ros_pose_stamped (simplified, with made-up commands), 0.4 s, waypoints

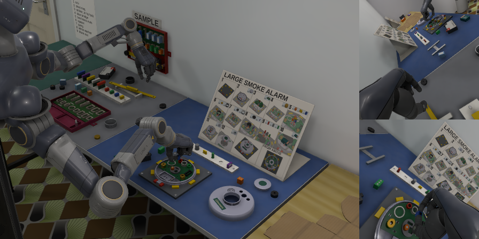R 542 -90 58, 6 2 -100, 86 50 6, 1, tips 17 35 106, 18 57 108, 7 45 63, -10 43 56, -22 41 51. L 527 457 114, 0 0 -100, -49 87 0, 12, tips 15 -28 124, 15 -65 125, 7 -44 74, -10 -40 66, -21 -39 59. Base. Camera 209 -1402 1070, 21 82 -53, 97 -25 -1
right_pose: {position: {x: 0.5417, y: -0.0896, z: 0.0585}, orientation: {x: 0.497, y: 0.867, z: 0.025, w: 0.019}}
right_gripper: {position: 0.0009}
right_thumb: {thumb_x: 0.0175, thumb_y: 0.0348, thumb_z: 0.1057}
right_index: {index_x: 0.0185, index_y: 0.0568, index_z: 0.1078}
right_middle: {middle_x: 0.0067, middle_y: 0.0446, middle_z: 0.0629}
right_ring: {ring_x: -0.0105, ring_y: 0.0434, ring_z: 0.0555}
right_little: {little_x: -0.0220, little_y: 0.0414, little_z: 0.0509}
left_pose: {position: {x: 0.5270, y: 0.4566, z: 0.1143}, orientation: {x: -0.255, y: 0.967, z: 0.000, w: 0.002}}
left_gripper: {position: 0.0118}
left_thumb: {thumb_x: 0.0147, thumb_y: -0.0279, thumb_z: 0.1240}
left_index: {index_x: 0.0151, index_y: -0.0655, index_z: 0.1252}
left_middle: {middle_x: 0.0066, middle_y: -0.0439, middle_z: 0.0739}
left_ring: {ring_x: -0.0097, ring_y: -0.0401, ring_z: 0.0657}
left_little: {little_x: -0.0214, little_y: -0.0392, little_z: 0.0594}
base: {forward: 0.0000, left: 0.0000, turn_left: 0.000}

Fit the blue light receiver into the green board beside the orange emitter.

right_pose: {position: {x: 0.5284, y: -0.1140, z: 0.0372}, orientation: {x: 0.497, y: 0.867, z: 0.020, w: 0.020}}
right_gripper: {position: 0.0000}
right_thumb: {thumb_x: 0.0179, thumb_y: 0.0405, thumb_z: 0.1029}
right_index: {index_x: 0.0195, index_y: 0.0507, index_z: 0.1046}
right_middle: {middle_x: 0.0067, middle_y: 0.0446, middle_z: 0.0628}
right_ring: {ring_x: -0.0107, ring_y: 0.0437, ring_z: 0.0553}
right_little: {little_x: -0.0216, little_y: 0.0414, little_z: 0.0509}
left_pose: {position: {x: 0.5272, y: 0.4562, z: 0.1149}, orientation: {x: -0.258, y: 0.966, z: 0.000, w: 0.001}}
left_gripper: {position: 0.0116}
left_thumb: {thumb_x: 0.0147, thumb_y: -0.0280, thumb_z: 0.1240}
left_index: {index_x: 0.0146, index_y: -0.0654, index_z: 0.1252}
left_middle: {middle_x: 0.0064, middle_y: -0.0440, middle_z: 0.0730}
left_ring: {ring_x: -0.0097, ring_y: -0.0400, ring_z: 0.0653}
left_little: {little_x: -0.0212, little_y: -0.0393, little_z: 0.0585}
